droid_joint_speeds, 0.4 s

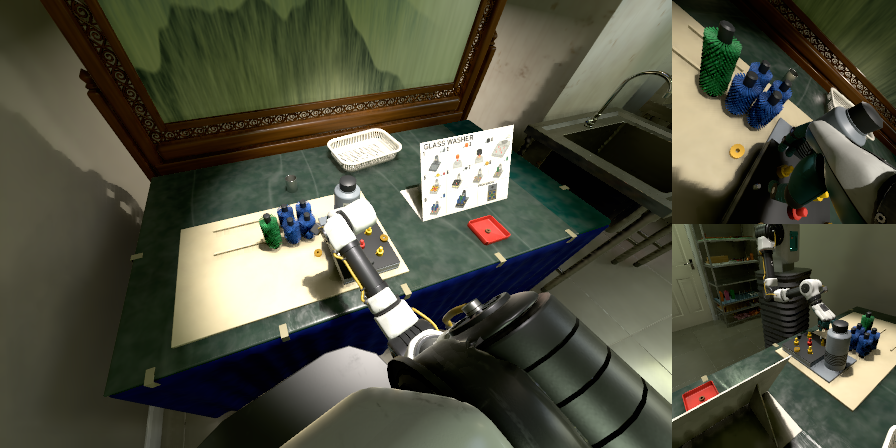R joints 7 11 104 3 -74 13, 481 -307 110, 0 0 -100, 98 -18 0, 43, tips 15 18 124, 24 76 125, 6 76 125, -10 40 66, -21 39 59. Torso joints 396. Base. Head -32 49. Camera 64 -45 745, 55 -34 -76, -52 -85 0

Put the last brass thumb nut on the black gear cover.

[0.12, -0.12, -0.21, 0.34, 0.10, -0.74, 0.55, 0.000, 0.000, 0.000, 0.000, 0.000, 0.000, 0.000, 0.000, 0.000, 0.000, 0.000, 0.000, 0.000, 0.000, 0.000, 0.000, 0.000, 0.000, 0.000, 0.00, 0.00]
